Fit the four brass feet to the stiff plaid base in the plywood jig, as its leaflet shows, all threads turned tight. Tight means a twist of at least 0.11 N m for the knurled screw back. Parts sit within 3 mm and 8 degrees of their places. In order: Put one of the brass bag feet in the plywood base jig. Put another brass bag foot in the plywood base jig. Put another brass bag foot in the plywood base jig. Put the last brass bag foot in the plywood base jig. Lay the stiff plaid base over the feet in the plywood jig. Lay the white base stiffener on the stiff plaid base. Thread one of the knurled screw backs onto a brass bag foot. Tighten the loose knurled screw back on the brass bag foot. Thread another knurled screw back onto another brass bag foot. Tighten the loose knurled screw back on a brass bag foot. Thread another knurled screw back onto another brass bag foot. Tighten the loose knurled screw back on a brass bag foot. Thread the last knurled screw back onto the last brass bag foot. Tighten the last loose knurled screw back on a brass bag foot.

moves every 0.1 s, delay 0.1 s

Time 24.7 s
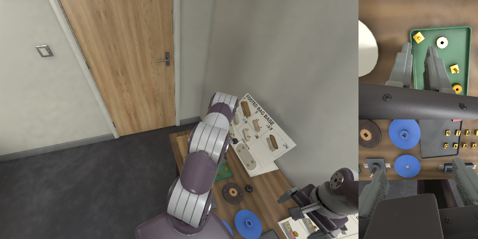C546 R587640281500600500542500409094e561542232 L563710370532595501502500400021e534589350 E565546

L504504499
L507509500
L506513500
L503514499
L501510498
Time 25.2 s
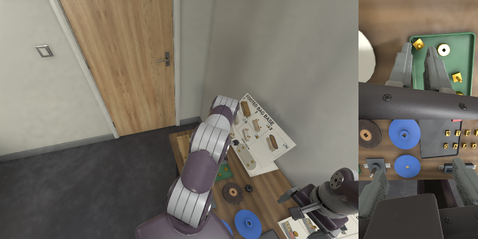C546 R587640281500600500542500409094e561542231 L565716370532595501502500400021e536595351 E565546

L500505499
hold
hold
hold
L500499498500500500479
hold
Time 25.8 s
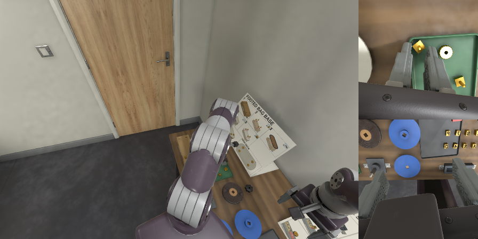C546 R587640281500600500542500409094e561542232 L565717370533595501502500400019e537596351 E565546

hold
L499499499
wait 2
L500493499500499500500
L500482498500497500500
L494472502500493500500
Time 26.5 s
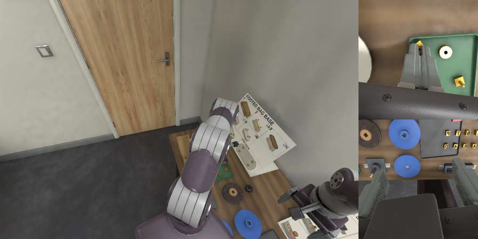C546 R587640281500600500542500409094e561542231 L565715370533595501503500400003e536593350 E565546

L483466508500487500500
L472472516500483500500
L462486523500481500500
L457496528500481500500
L455499530500481500500
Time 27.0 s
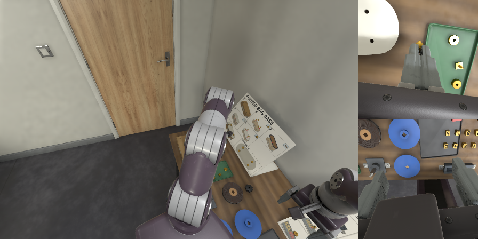C546 R587640282500600500542500409094e561542232 L553703379532594510530500405003e524583352 E565546

L455499530500481501500
L455499529500481501500
L455499529501481501500
L455498530501481501500
L456498531501481500500
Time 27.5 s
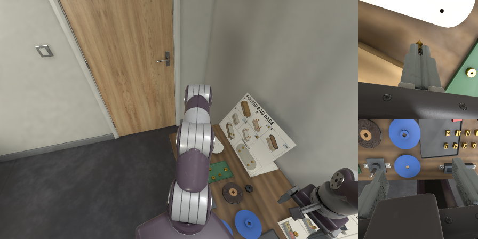C546 R588640281500600500542500409094e561542231 L529704395526595519561499421003e509585358 E565546

L456500530501481500500
L462503526501482501500
L472508519501486501500
L483510511501490501500
L493509504501494500500
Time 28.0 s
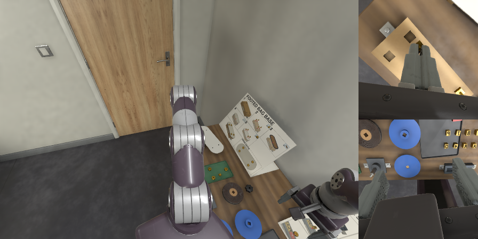C546 R588640281500600500542500409094e561542231 L511706408519595526582499442003e500590361 E565546

L498505501501497500500
hold
hold
L500499498
hold
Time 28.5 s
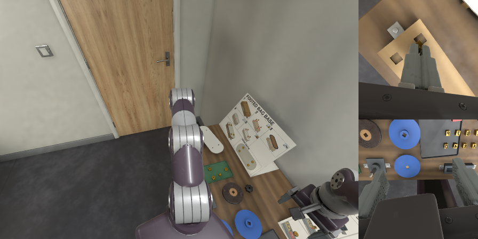C546 R588640281500600500542500409094e561542231 L509708409518594528584500446003e500592362 E565546

hold
L500499499
L501500500
L502500501
L503500502500501500500
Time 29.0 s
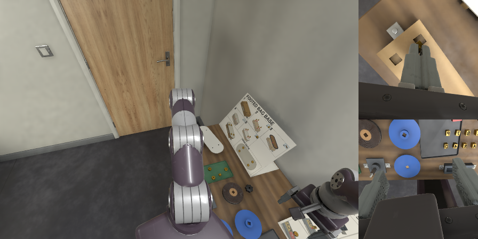C546 R588640281500600500542500409094e561542231 L510709410518594528584500446003e500592362 E565546

L502501502
L502502502
L501503501
L500504500501500500500
L500503499
